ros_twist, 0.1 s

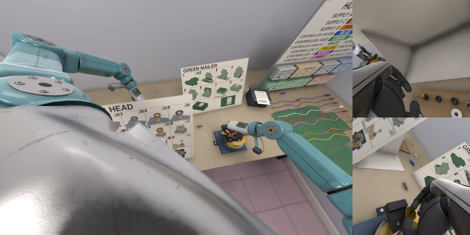R 449 -15 101, 0 -1 -100, 13 99 -1, 11, tips 18 29 107, 17 66 109, 6 43 74. L 282 460 106, 0 0 -100, 4 100 0, 11, tips 17 -28 107, 18 -66 107, 6 -44 74. Base. Head 39 58. Camera 86 43 674, 41 33 -85, 63 -78 0

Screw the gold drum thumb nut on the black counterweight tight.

right_twist: {linear: {x: 0.000, y: 0.000, z: 0.000}, angular: {x: 0.03, y: -0.02, z: 0.43}}
right_gripper: {position: 0.010}
right_thumb: {thumb_x: 0.000, thumb_y: 0.000, thumb_z: 0.000}
right_index: {index_x: -0.002, index_y: -0.014, index_z: 0.002}
right_middle: {middle_x: 0.000, middle_y: 0.000, middle_z: 0.000}
left_twist: {linear: {x: 0.000, y: 0.000, z: 0.000}, angular: {x: 0.00, y: 0.00, z: 0.00}}
left_gripper: {position: 0.012}
left_thumb: {thumb_x: 0.000, thumb_y: 0.000, thumb_z: 0.000}
left_index: {index_x: 0.000, index_y: 0.000, index_z: 0.000}
left_middle: {middle_x: 0.000, middle_y: 0.000, middle_z: 0.000}
cmd_vel: {linear: {x: 0.000, y: 0.000}, angular: {z: 0.00}}
head: {pan: 0.00, tilt: 0.00}
